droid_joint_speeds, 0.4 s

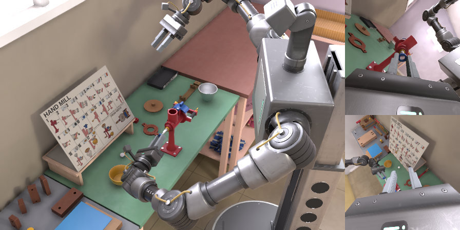R joints 111 66 -78 131 -66 1 -55, 511 -272 1112, 60 45 -66, 60 -80 0, 32. L joints 53 18 -81 68 -26 59 -103, 479 -57 826, -34 -93 12, -72 34 61, 21. Torso joints 659. Base. Camera 318 1047 1908, 8 -75 -65, -99 -10 0

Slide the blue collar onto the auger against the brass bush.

[0.00, 0.00, 0.00, 0.00, 0.00, 0.00, 0.00, 0.70, -0.01, -0.03, 0.01, 0.02, 0.01, -0.05, 0.01, 0.92, 0.000, 0.000, 0.000, 0.000]
